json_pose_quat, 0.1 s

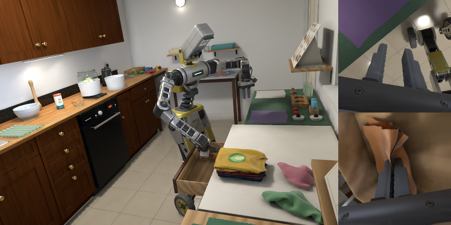R 372 -266 733, -27 58 -77, 34 -69 -64, 2. L 321 269 952, 0 0 -100, -47 -89 0, 24. Base. Camera 1307 -1334 1501, -72 62 -31, 68 72 -14
{"right": {"position": [0.372, -0.266, 0.733], "rotation": [0.330, -0.917, -0.211, 0.072], "gripper": 0.002}, "left": {"position": [0.321, 0.269, 0.952], "rotation": [0.002, 0.971, -0.240, -0.002], "gripper": 0.024}, "base": [0.000, 0.000, 0.000]}

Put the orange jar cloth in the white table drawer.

{"right": {"position": [0.372, -0.268, 0.731], "rotation": [0.341, -0.913, -0.209, 0.075], "gripper": 0.000}}
